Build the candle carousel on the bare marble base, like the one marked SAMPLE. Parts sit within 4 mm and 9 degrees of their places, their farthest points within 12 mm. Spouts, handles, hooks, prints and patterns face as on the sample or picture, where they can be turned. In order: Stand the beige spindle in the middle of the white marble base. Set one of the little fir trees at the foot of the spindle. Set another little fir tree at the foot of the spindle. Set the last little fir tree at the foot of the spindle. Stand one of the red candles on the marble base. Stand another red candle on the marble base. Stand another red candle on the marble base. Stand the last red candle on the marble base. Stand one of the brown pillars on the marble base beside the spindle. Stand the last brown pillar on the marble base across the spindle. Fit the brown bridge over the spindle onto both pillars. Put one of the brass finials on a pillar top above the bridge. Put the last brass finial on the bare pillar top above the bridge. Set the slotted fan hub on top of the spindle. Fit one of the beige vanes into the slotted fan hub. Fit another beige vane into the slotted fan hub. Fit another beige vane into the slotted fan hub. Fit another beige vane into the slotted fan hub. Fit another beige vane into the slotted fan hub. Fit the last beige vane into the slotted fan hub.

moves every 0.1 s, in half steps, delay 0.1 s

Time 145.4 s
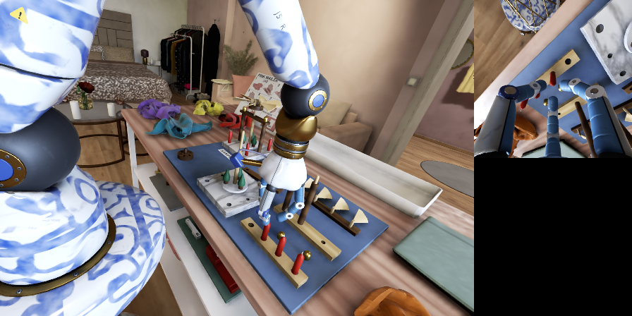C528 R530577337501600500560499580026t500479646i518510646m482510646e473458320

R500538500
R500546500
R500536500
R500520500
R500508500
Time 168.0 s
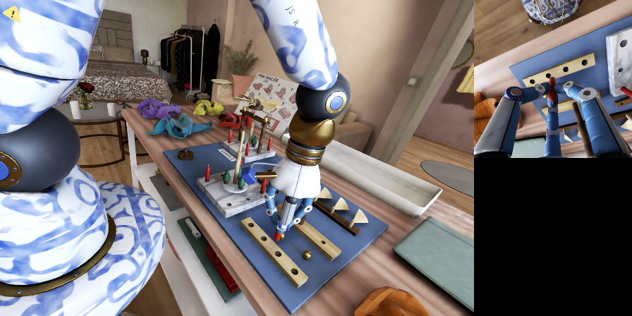C528 R532575332501600500529499596007t500488645i509506645m490505646e474458318

R429494589
R429500589
R430512585
R438522578
R456528555
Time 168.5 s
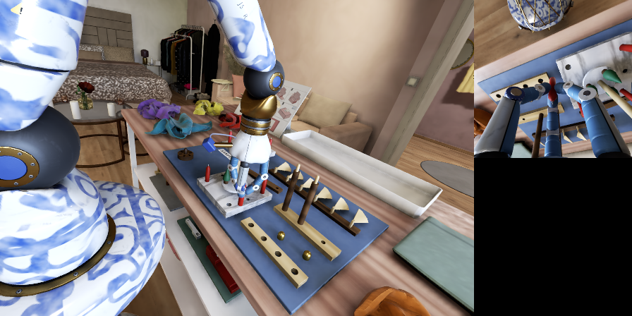C528 R514576355501600500529500596007t500488645i509506645m490505646e465456323

R476528529
R491518511
hold
hold
hold
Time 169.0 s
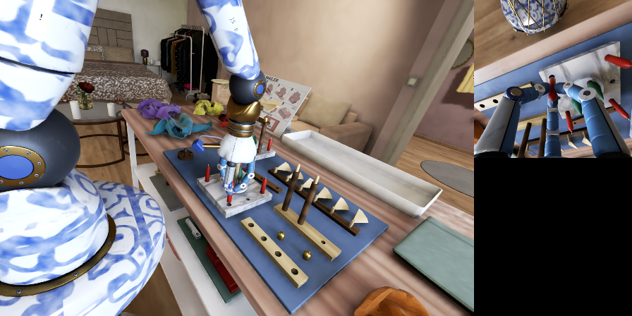C528 R509580361501600501529499596007t500488645i509506645m490505646e466457327

hold
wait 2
R503502499
R503506499
R503506499
R500506500
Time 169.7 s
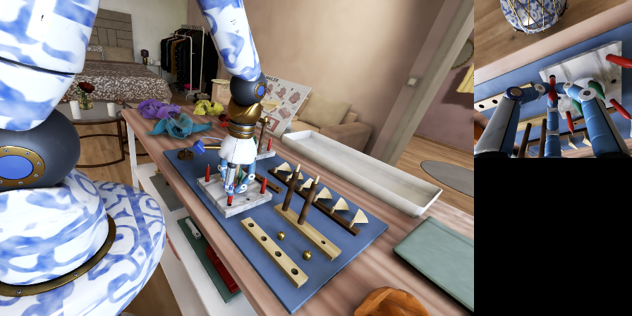C528 R510581361500600501529499596007t500488645i509506645m490505646e467457327

R500510500
R500512500
R500514500
R498514499
R498520499
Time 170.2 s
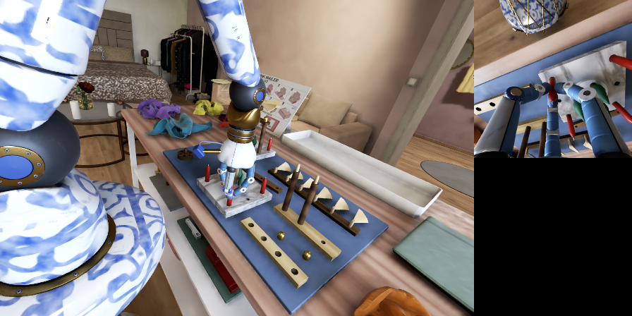C528 R510584361500600501529499596007t500488645i509506645m490505646e469458329

R500524500
R500520500
hold
R501504498
R501500498i484490490m517490490
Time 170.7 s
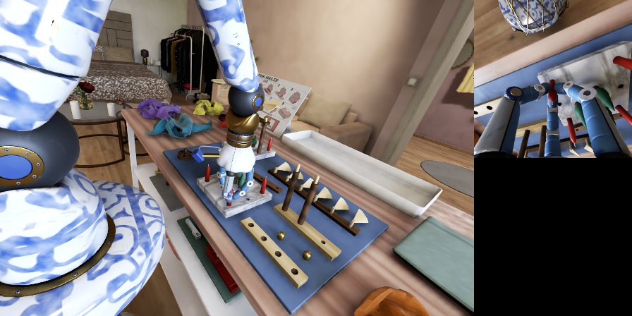C528 R509586361501600501529499596007t500488645i509506645m490505645e470459330

R500500500
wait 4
R500500500t500507497i492495495m509495495
R500498500t500499500i499500500m501500500
Ri501500500m499500500
Rt500499500i501501500m499501500
Rt500499499i502501499m498501499
Rt500498499
